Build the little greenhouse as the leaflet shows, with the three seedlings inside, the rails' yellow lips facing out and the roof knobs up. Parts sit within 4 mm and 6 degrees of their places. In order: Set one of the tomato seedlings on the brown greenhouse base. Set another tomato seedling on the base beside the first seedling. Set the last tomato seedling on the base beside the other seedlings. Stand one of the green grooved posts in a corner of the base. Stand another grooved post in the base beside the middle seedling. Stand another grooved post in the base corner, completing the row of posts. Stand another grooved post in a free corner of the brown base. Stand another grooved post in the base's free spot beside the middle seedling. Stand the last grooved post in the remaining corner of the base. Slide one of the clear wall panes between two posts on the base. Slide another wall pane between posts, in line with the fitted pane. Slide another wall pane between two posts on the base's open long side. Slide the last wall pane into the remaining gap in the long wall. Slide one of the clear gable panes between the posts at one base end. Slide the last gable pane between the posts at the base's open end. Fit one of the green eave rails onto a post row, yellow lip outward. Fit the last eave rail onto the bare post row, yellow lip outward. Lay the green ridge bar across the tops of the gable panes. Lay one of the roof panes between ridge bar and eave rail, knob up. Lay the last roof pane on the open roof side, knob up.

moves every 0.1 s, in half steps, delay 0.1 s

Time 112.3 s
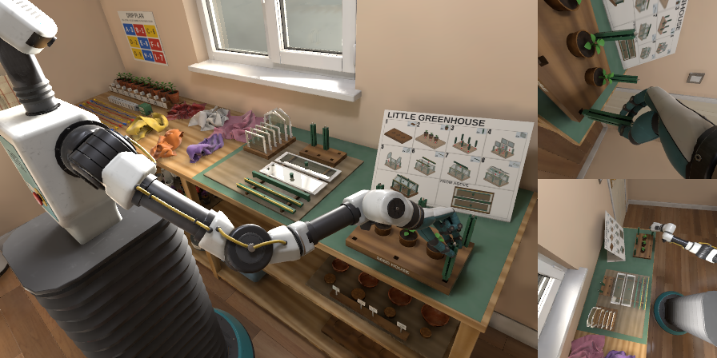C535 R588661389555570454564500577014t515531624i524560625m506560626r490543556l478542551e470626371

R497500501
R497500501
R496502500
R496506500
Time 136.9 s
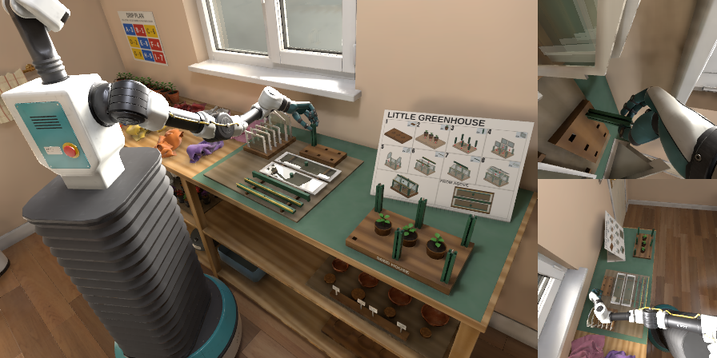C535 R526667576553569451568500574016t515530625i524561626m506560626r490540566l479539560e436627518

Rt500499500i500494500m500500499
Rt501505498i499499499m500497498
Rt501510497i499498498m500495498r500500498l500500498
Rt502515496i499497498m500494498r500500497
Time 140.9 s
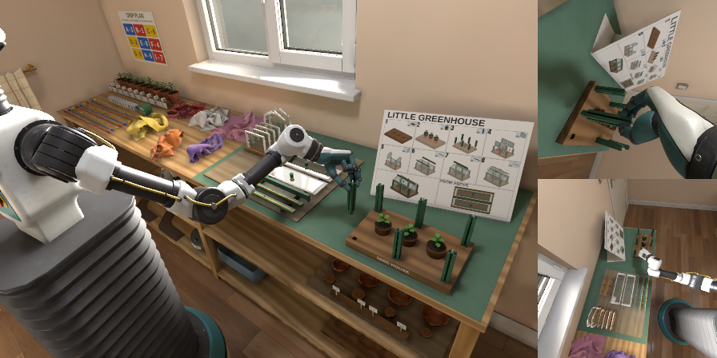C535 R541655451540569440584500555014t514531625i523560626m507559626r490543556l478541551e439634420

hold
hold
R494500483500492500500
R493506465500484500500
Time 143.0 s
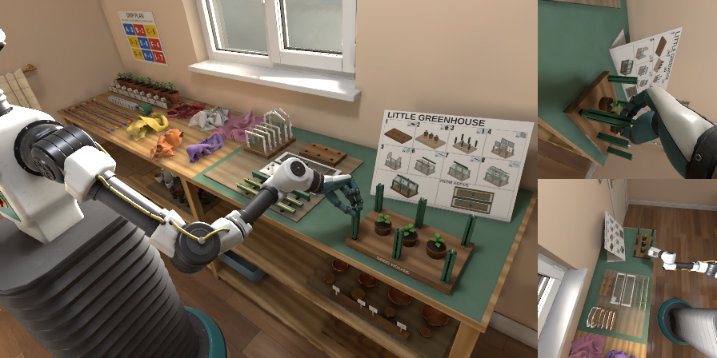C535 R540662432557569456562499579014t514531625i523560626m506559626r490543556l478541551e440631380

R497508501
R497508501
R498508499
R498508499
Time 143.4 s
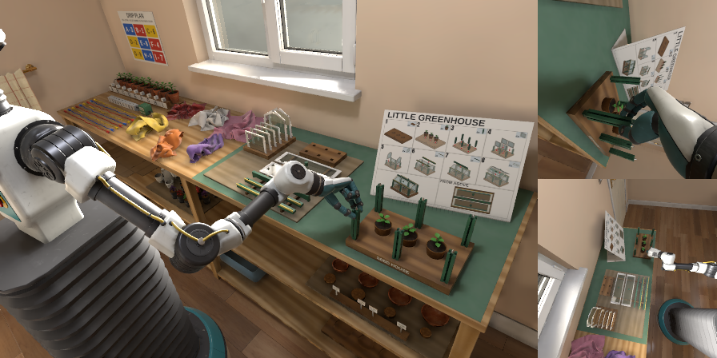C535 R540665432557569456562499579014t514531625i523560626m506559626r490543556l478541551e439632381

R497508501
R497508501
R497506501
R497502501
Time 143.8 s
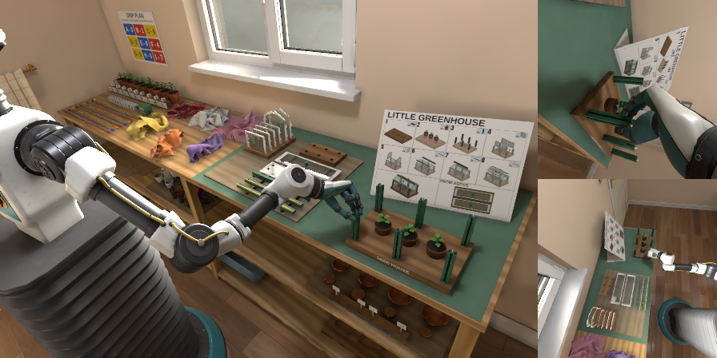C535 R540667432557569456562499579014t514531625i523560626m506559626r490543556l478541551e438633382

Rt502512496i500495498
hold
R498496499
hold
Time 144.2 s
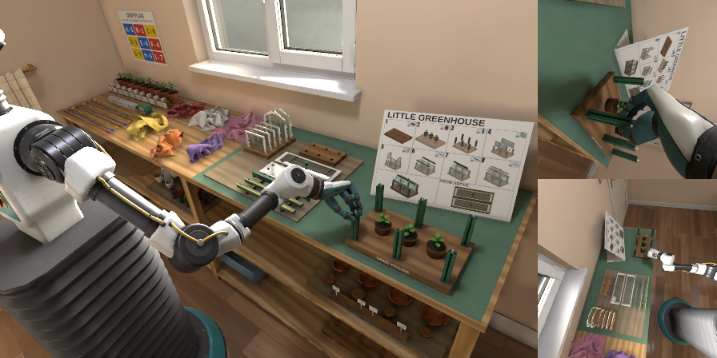C535 R540667433557569456562499579013t514531624i524560625m506559626r490543556l478541551e438634382

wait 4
Rt501506498i499497499m500496498
Rt500501500i500499500m500499500
Rt500498500i500502500m500502500
Rt500497500i500504500m500504500
R498498499t500493500i500509500m500511500r500499502l500499501
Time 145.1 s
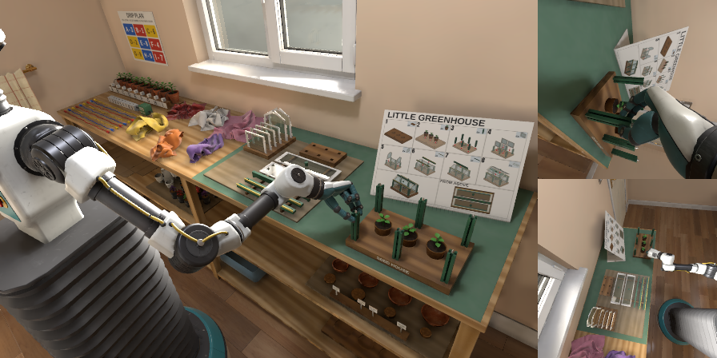C535 R540667432557569456562499579017t515529624i524561625m507560626r490543556l478541551e438633382

Rm500509500r500498504l500499503
Rt500498500r500497505
Ri500501500m500501499r500499506l501499506
R497484501l501499504
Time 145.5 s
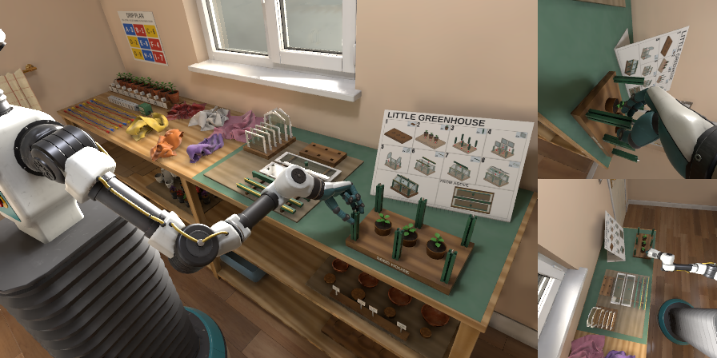C535 R540668432557569456562499579031t515524624i524569625m507570626r490540560l478540554e438633382

R497458501r500500504l500500503
R496442511503502502500t500505500i500495500m500495500r500500503l500500503
R490444536509506508500
R485460561515510514500t500505500i500494500m500495500r500500501
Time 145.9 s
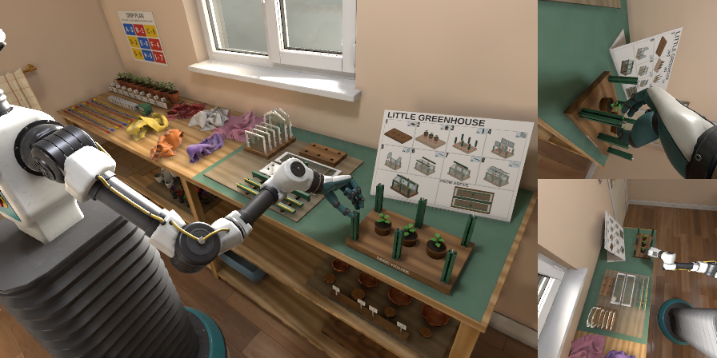C535 R540661433557570456562499578028t515525624i524568626m507568625r490540565l478540558e440631380

R480480581519512516500t500504500i500495500m500495500
R480494581519512516500t501500500i499499500m500499500
R482498569515510514500t501505499i499497499m500497499r500500499l501500499
R489498545511506509500t500501500i500498500m500499500r500499500l501500500
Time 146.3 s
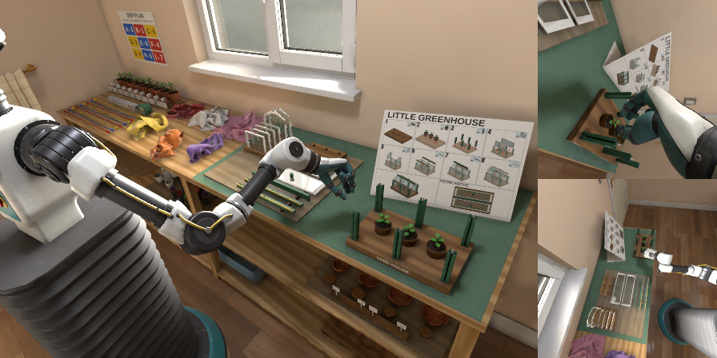C535 R536657448545581462568496573016t515531624i524562626m507562625r490540566l478539560e441634396

R493498519t500505499i500496499m500497499r500500499l500500499
Rt500508498i499496499m500496499r500500497l500500497
Rt500500501i500501500m500500501r500500501l500500501
Rm500502501l500500501
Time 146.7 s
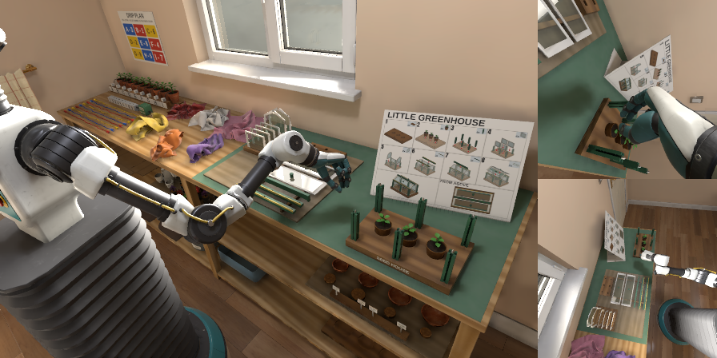C535 R535657454540584464571496571008t515536623i523558625m507559624r490540564l479539558e440635403

Ri501503501r500500502 B501502503
Rt500498500 B502507515
R496494502 B505515532
R494494506500500500500 B507523547
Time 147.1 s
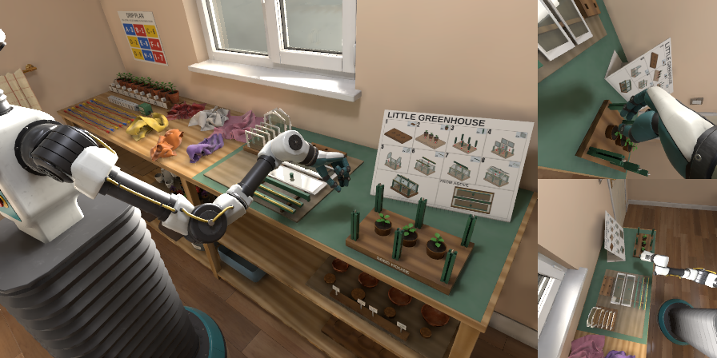C535 R533657461542584466568496573013t515533625i524560625m507561625r490540566l479539559e439635410

B508528558
B509532565
B510532566
B509529560
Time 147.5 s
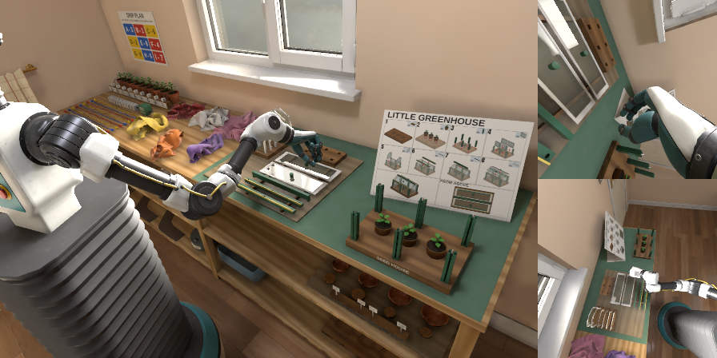C535 R512657505547584474554496584014t515533624i524561625m507561625r490540566l479539559e430635439

B507525551
B505518537
B503509519
hold
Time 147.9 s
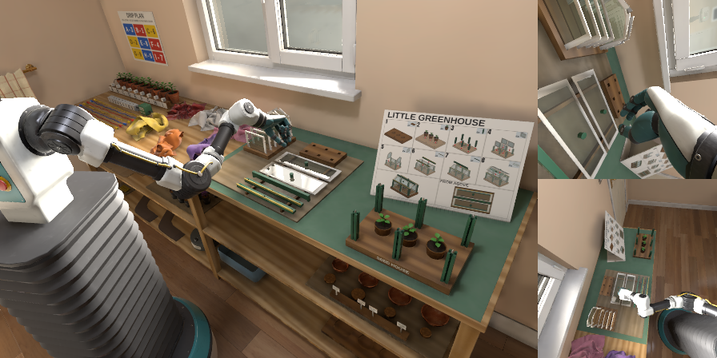C535 R494657534550584480543496590014t515533624i524561625m507561625r490540566l479539559e423635453

hold
R499496498
hold
hold
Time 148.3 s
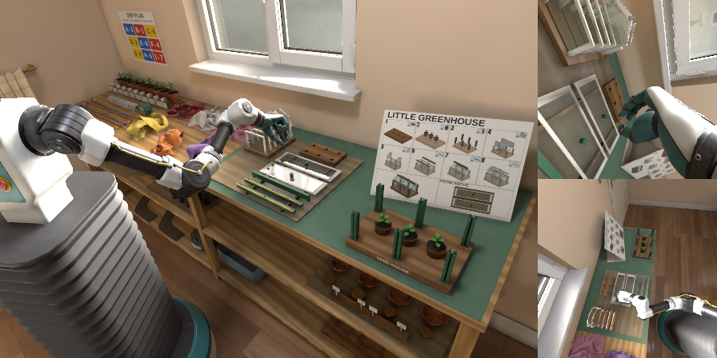C535 R494658535550585481542496591014t515533624i524561625m507561625r490540566l479539559e422635454

hold
hold
hold
R484498518505504506500
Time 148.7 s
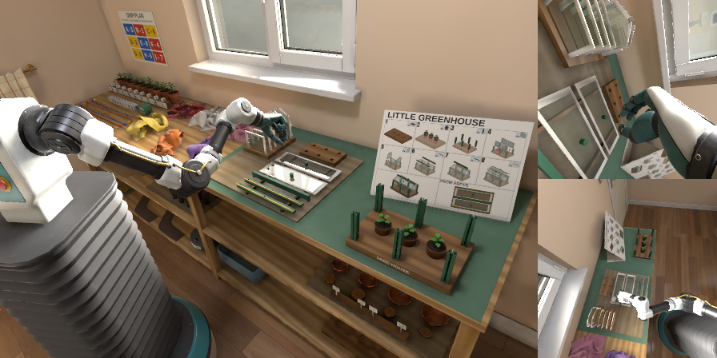C535 R493657535550584481542496591014t515533624i524561625m507561625r490540566l479539559e422635455

R469500541510508512500
R457502561515510516500
R449504573518512519500
R445506578521514522500
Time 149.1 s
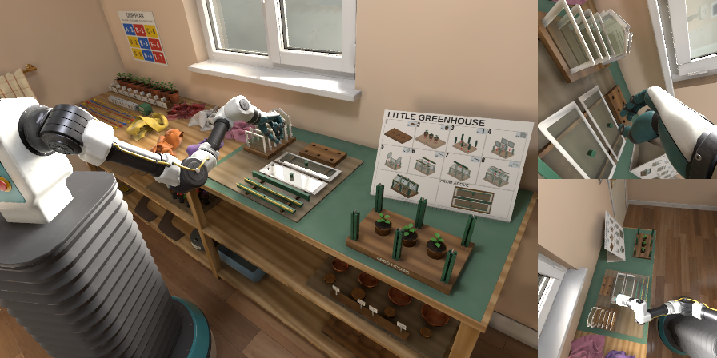C535 R488658543543589484547493588014t515533624i524561625m507561625r490540566l479539559e418636462

R444506580522514524500
R444506580522514524500
R444506580521514522500
R445506575521514522500
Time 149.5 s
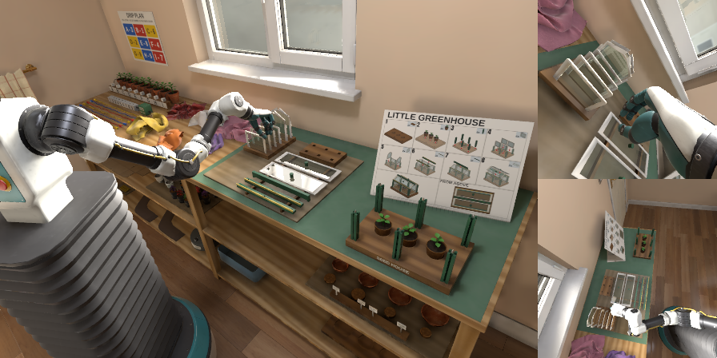C535 R474661563523597496558489580014t515533624i524561625m507561625r490540566l479539559e407633480

R449506570519514520500
R459504557515512516500
R467502542513508513500
R481498521
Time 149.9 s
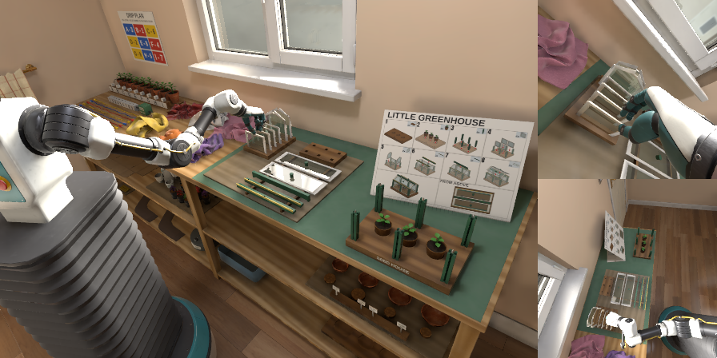C535 R465663576511599506567488574014t515533624i524561625m507561625r490540566l479539559e402630487

R492496506
R497496500500500500500
hold
R497498497
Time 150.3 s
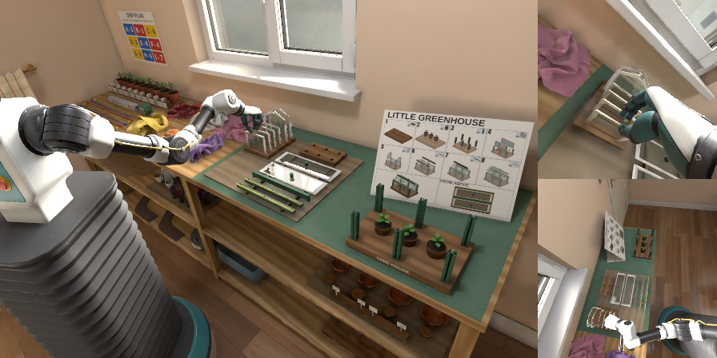C535 R462663580508599509568488572014t515533624i524561625m507561625r490540566l479539559e401629489

R497512497
R496528498
R496532498
R497526497
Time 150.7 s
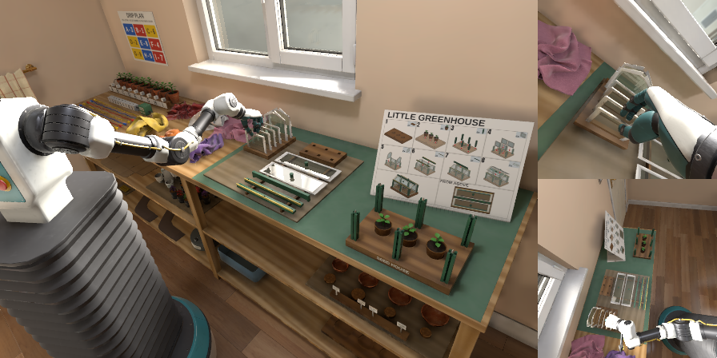C535 R462668580508599508568489572014t515533624i524561625m507561625r490540566l479539559e401629489

R497514497
hold
hold
Rt500505500i500495500m500495500
hold
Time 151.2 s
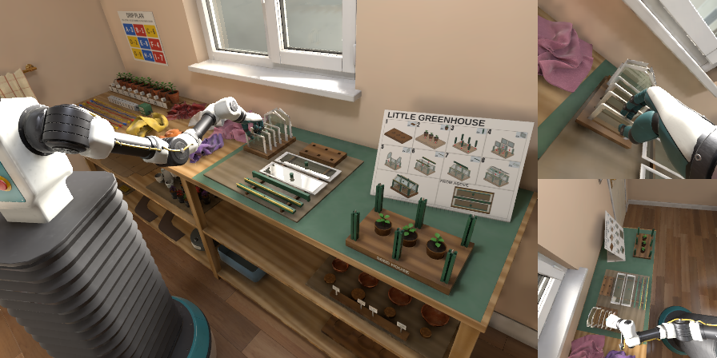C535 R462671579508599508568488572013t515533624i524560625m507561625r490540566l479539559e400630489

Rt500505500i500494500m500495500
Rt500505500i500494500m500495500
Rt500504500i500495500m500495500
Rt500501499i499498499m500499499
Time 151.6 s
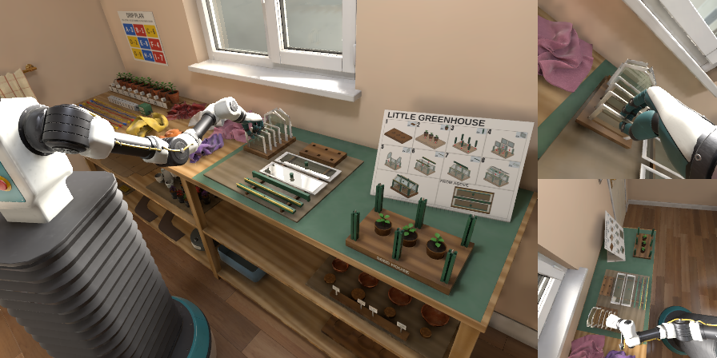C535 R462671580508599508568488572001t515538625i524554626m507554626r490540566l479539559e400630489

Rt500506497i499497498m499498498r500500499
Rt501512495i498495497m499496497r500500497l500500497
Rt502515494i498493497m499495497l501500497
Rt502514496r500500497
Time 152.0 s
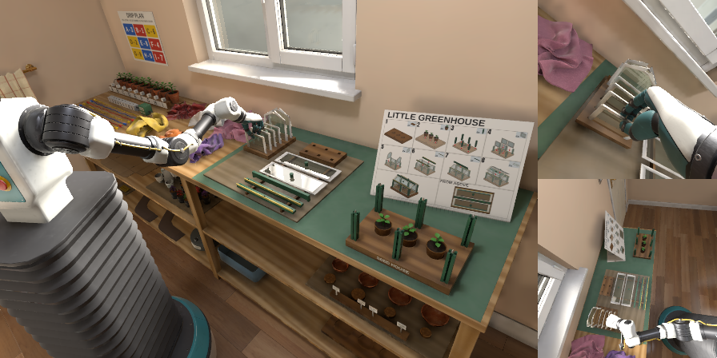C535 R462671580508599508568489572000t515539624i524553625m506554625r490540564l478539558e400630489

Rm500495498r500500497l501501498
Rt501513496r500500497l501500498
Rr500500497l500500498
R497492497r500500497l500500498
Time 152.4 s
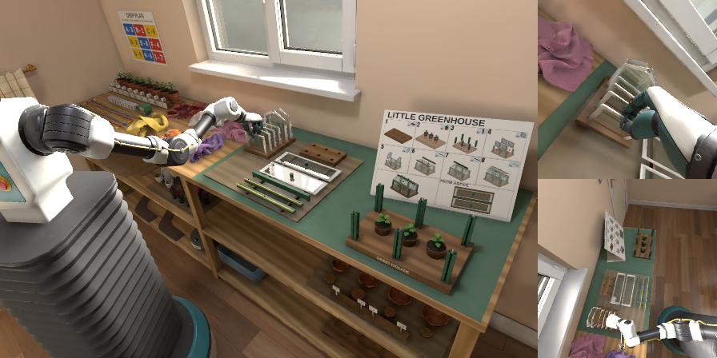C535 R462671579508599508568489572000t515540624i524553625m506554625r490540561l479540555e400630489

R497478497
R499458498500498500500r500501498l500501498
R502436496500494500500
R506418488500488500500
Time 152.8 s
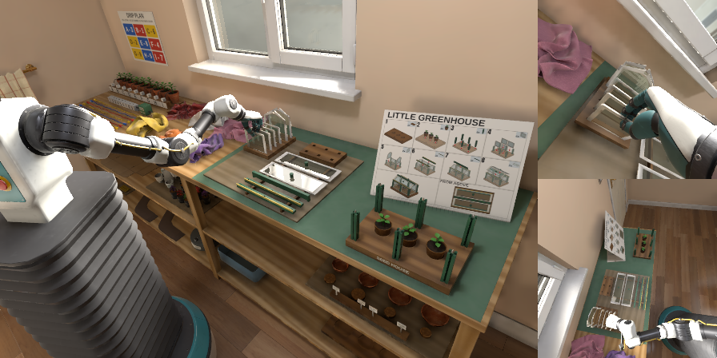C535 R462665579508599509567489573000t515540624i524553625m506554625r491540558l479540552e401629489

R514404479500478500500m499494497r499501499l500501499
R520400474500468500500
R523398471500466500500
R523402471500466500500m500494497r500501499
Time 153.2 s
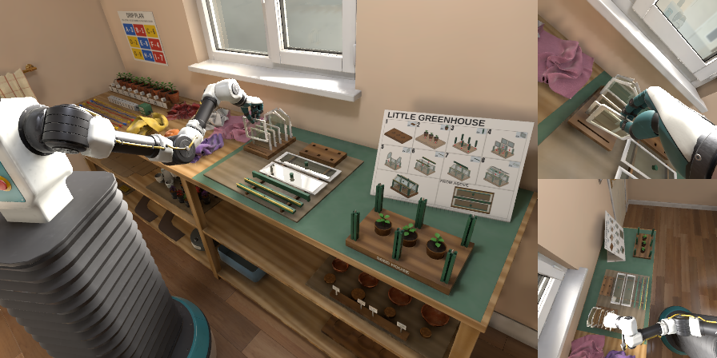C535 R466646575506599510553488584000t515540624i524553625m506554625r490541557l478542551e411625485

R517418476500472500500
R513436481501478502500
R504462489501488502500
R499484496
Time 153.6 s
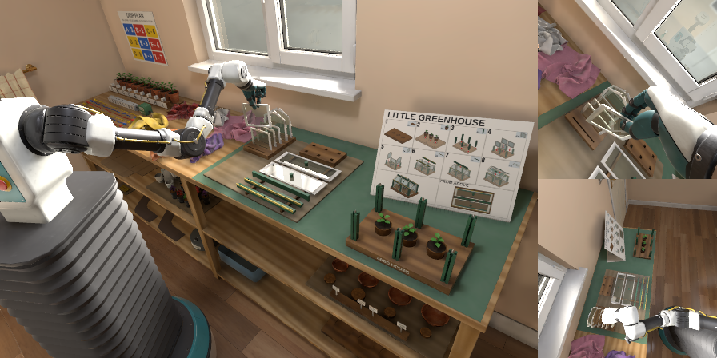C535 R470631571504599511537488592000t515540624i524553625m506554625r490542556l478542551e418619483

hold
hold
hold
B498497496
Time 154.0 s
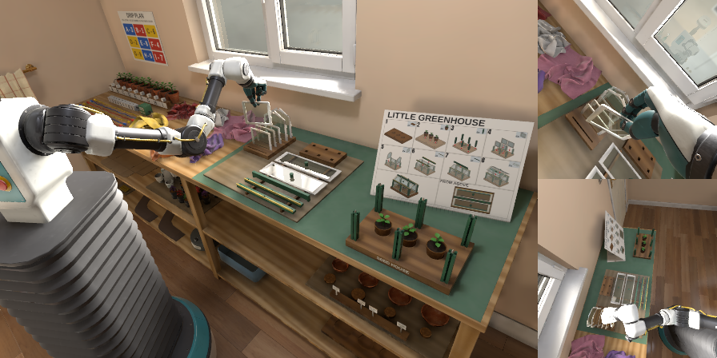C535 R470631571504599511536488592000t515540624i524553625m506554625r490542556l478542551e418619483

B495492490
B492487483
R504496492 B489482476
B485476469
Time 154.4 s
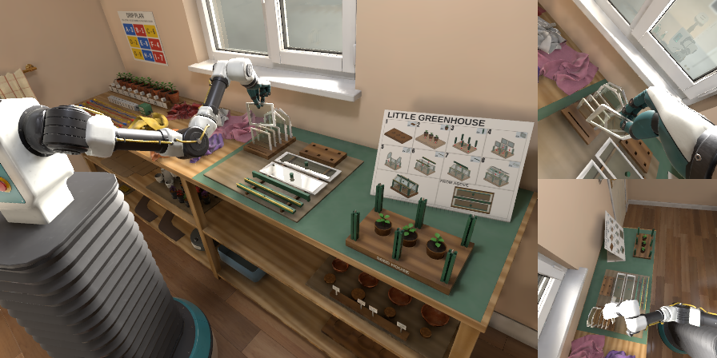C535 R478631562505599511540488591000t515540624i524553625m506554625r490542556l478542551e425619474

B482472463
B480469459
B478467455
B476465451
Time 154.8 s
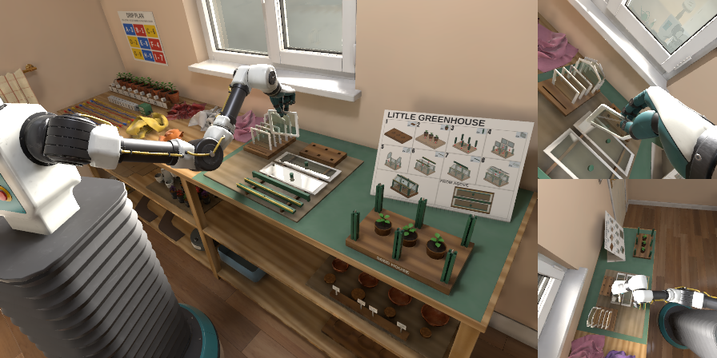C535 R499631536505599511549488587000t515540624i524553625m506554625r490542556l478542551e436619456

B475463450
B475463450
B476463450
B476464451
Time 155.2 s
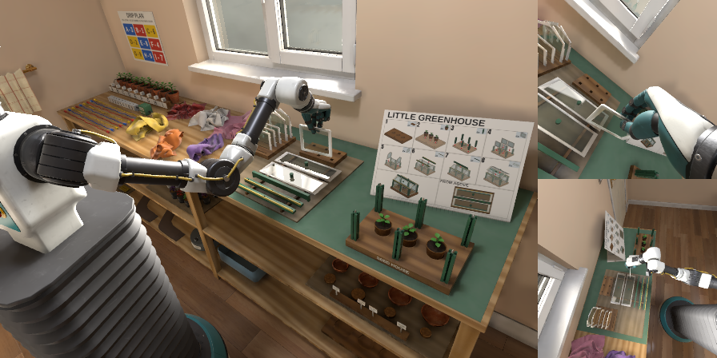C535 R527631489507599510563488577000t515540624i524553625m506554625r490542556l478542551e453619417

B477466454
B480469459
B483472463
B485477468
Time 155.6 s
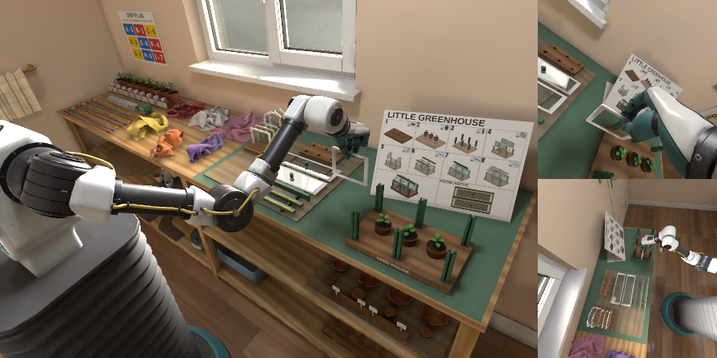C535 R544631448508599509572488568000t515540624i524553625m506554625r490542556l478542551e461619389

B488481474
B491486481
B495492489
hold
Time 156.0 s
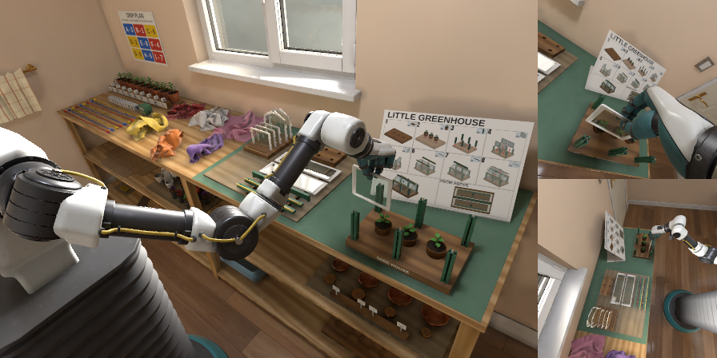C535 R551631426509599508577488563000t515540624i524553625m506554625r490542556l478542551e463619375

R497496503498500499500
hold
hold
hold
